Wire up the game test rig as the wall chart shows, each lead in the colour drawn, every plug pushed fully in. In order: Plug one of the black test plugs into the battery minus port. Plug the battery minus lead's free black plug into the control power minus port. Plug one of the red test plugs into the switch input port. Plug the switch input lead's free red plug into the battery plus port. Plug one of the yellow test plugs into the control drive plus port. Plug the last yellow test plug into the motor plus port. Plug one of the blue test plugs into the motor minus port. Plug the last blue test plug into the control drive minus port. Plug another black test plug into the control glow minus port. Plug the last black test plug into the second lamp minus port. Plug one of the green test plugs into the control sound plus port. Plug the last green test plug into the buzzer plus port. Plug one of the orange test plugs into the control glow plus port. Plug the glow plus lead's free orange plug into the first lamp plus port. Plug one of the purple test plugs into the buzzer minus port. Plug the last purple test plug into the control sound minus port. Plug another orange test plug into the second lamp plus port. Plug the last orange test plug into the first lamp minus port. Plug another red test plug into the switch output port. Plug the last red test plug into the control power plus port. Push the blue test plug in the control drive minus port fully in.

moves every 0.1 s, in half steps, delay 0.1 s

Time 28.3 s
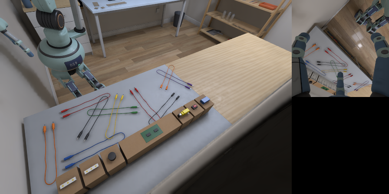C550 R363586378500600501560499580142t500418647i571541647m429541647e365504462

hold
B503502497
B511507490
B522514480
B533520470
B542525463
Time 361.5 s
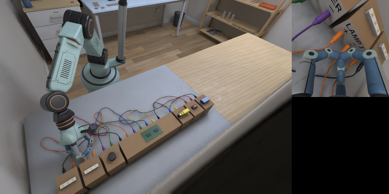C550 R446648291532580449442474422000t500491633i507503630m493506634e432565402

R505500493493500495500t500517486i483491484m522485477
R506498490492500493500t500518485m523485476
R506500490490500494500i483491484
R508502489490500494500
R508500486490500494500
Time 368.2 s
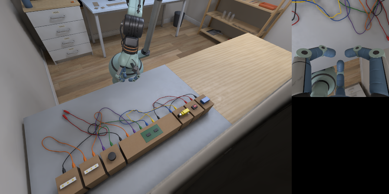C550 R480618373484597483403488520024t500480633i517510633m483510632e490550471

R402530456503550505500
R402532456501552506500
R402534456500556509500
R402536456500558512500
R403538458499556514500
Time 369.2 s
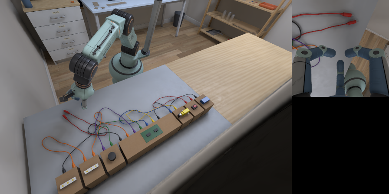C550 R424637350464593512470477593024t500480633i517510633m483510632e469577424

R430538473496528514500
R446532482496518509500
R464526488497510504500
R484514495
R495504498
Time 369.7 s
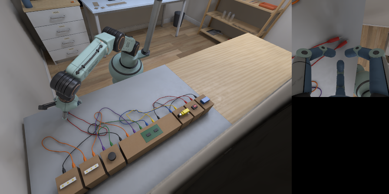C550 R409645345460590517491478597024t500480633i517510633m483510632e462588417

R500498500
hold
R500504500
R501524506496498493500
R500544512494498485500
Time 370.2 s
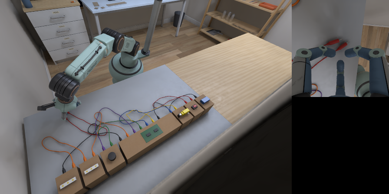C550 R408646345460590517491478597024t500480633i517510633m483510632e462588416

R494544510496500489500
R491534505
R492524502
R493516504
R495510503
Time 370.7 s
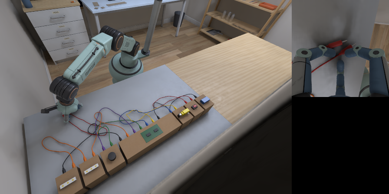C550 R407657347466593514489482598024t500480633i517510633m483510632e461586418

R497508502
hold
Ri501501501
Ri502501501
Rm499500501
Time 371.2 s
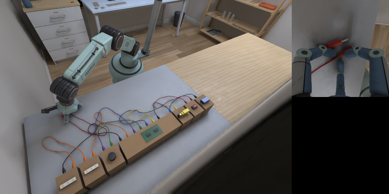C550 R407657347466593513489482598023t500480632i516510632m483510632e461586418

Rt500505501i498498502m503498501
Ri497498501
R496508500t500505500m504497500
Rt500505500i496498501m504497500
Rt500505500i497498501m505497500
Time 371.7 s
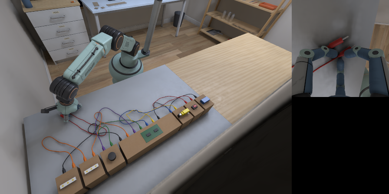C550 R406657347466593513489482598016t500485633i515509632m487508633e460586418

Rt500504500
Rt500505500i497497501m505497500
Rt500505500m505497500
Rt500500499m502499500
Rt500503498i498498500m503498498
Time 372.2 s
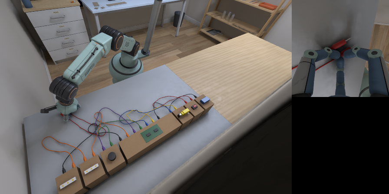C550 R406657347466593513489482598008t500491634i514509632m492505634e460586418

Rt500505496i496497498m506496495
hold
Rt500505497i496498499
hold
hold
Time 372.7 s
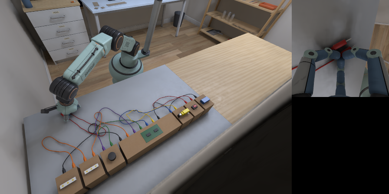C550 R407657347466593514489482598005t500491633i511507630m492506633e460587418

hold
hold
R500504500
R500498500
R498490501
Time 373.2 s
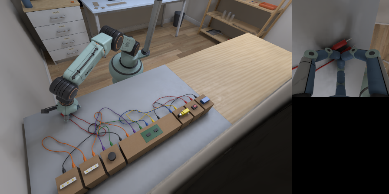C550 R407657347466593514489482598003t500491633i509505629m493506633e460587418

R498480501i501500501
R500470500t500503498i502501502m504496497
R500464500
R500464500
R500466500
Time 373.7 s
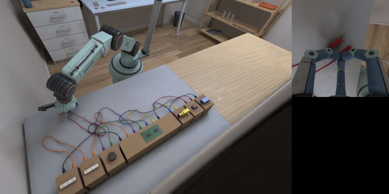C550 R406651347466593514489482598003t500492633i509505630m493506634e460586419

R500480500
hold
hold
R499498503500484500500t500504497i499500500m505495495
R497494506500466500500t500506496i498499499m507494494
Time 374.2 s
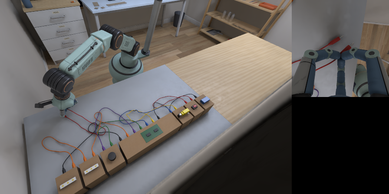C550 R406646347466593514489482598003t500492633i509506630m493506634e460585419

R495490512500456500500i497498498
R494492515500448500500
R495490519500440500500t500507496i498498499m508492493
R495488524499434503500t500507495i497498498m509492492
R494488526499428503500t500508495i496498498m510491492
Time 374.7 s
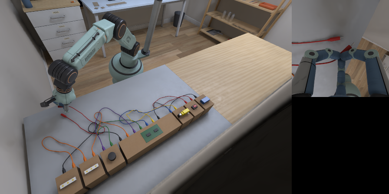C550 R405645350464593499449482584002t500492633i508504629m494507634e464574428

R497490527500424500500
R498492524500424500500
R499492523499424503500
R503494521499424503500
R506496519500424500500
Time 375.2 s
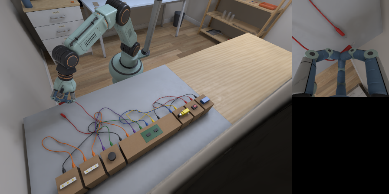C550 R405642356474593472405481525001t500493633i508504629m494507634e468561444

R508496518500422500500
R511498519500422500500
R513498520500420500500
R514498522500418500500
R515498523500420500500
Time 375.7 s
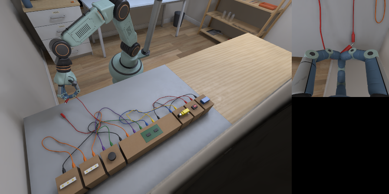C550 R408641361496592462409481462001t500493633i508504629m494507634e466559447

R520500523500422500500
R523500521500422500500
R525500520500422500500
R531502522502422499500
R533502523502420499500
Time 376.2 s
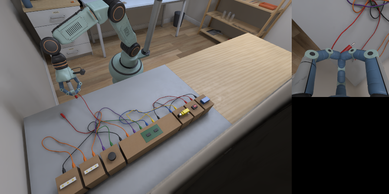C550 R415641367523592468458480411001t500493633i508504629m494507634e460561446

R538504527501418497500
R542504529501418497500
R545506532501418497500
R548506533501422497500
R553506534502426499500
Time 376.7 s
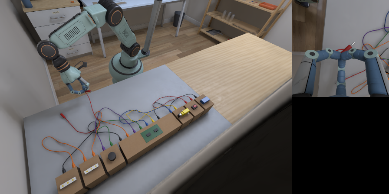C550 R426641375540591493531480407001t500493633i508504629m494507634e458564442

R557504537502432499500
R558504539501442497500
R559506540501452497500
R565504539502464499500
R575504540502470499500t500508494m510491491
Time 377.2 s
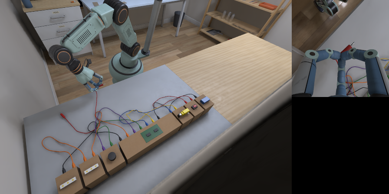C550 R443643387538591518579479442001t500493633i508504629m494507634e469561444

R585504542503474498500
R594504541503478496500
R601504542503482496500
R603504541503484498500
R603504541502484499500
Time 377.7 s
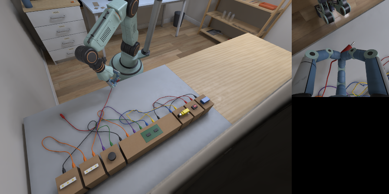C550 R465644398535590527589478459001t500493633i508504629m494507634e480556453

R604504543501486497500
R602502539503488496500
R604502538503488496500
R604502538501490497500
R602502539501492497500
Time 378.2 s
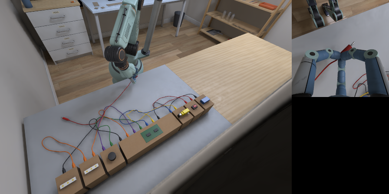C550 R496645410531589534593478472001t500493633i508504629m494507634e489551467

R596500540501494497500
R590500542501494497500
R577500544501496497500
R570500543501498497500
R566498544
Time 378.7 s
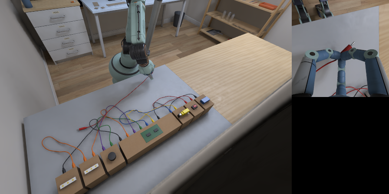C550 R518646420530589536595477478001t500493633i508504629m494507634e490549474

R563498543501500497500
R559500545502498499500
R556500542
R553500541
R551500542501500497500
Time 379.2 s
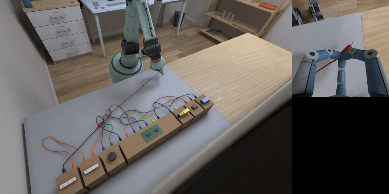C550 R536646434529588537595478479001t500493633i508504629m494507634e487548481

R551498542
R551498542
R549500543
R549500543
R549500543
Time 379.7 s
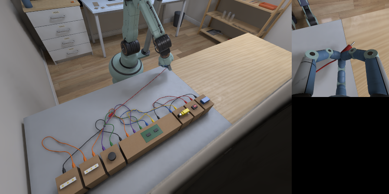C550 R550646445529588537595477480001t500493633i508504629m494507634e484548482

R550500545
R550498548
R548498549
R546500550
R546500550
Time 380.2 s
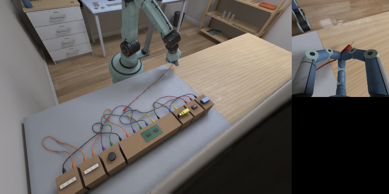C550 R562645457529588536595477480001t500493633i508504629m494507634e483548480

R546500550
R544498551
R541500548
R539500545
R537500541
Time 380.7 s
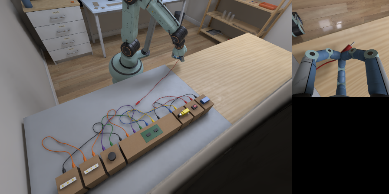C550 R575646472529589536595477480001t500493633i508504629m494507634e486549476

R536498540
R532500533502498499500
R527500528t500506496i498499499m507492493
R519500522
R510500513
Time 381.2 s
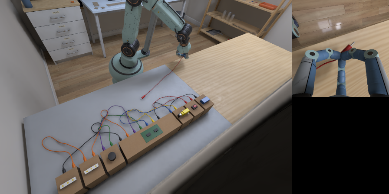C550 R584646481529588537595477481001t500493633i508504629m494507634e490550474

hold
R501500502
hold
hold
R490488474499506503500
R480480443498516505500
